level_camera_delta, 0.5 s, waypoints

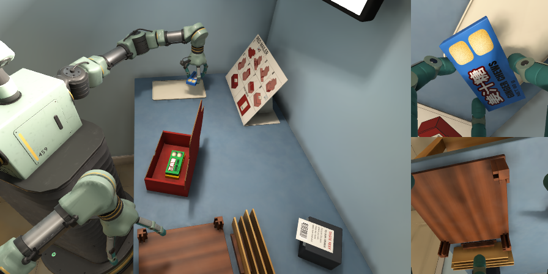R -162 715 276, 20 98 1, 50 -11 86, 142, tips 0 -82 147, 71 41 147, -70 41 147. L -6 768 1125, 0 100 0, -94 0 34, 62, tips 0 43 147, 30 -19 146, -33 -21 146. Base. Camera 870, 4 74 67, 100 -5 0

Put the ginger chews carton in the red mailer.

R500500500500500500500t500500500i499500500m501500500 L490467437500548500485t500488498i497510498m501508499 B500500500
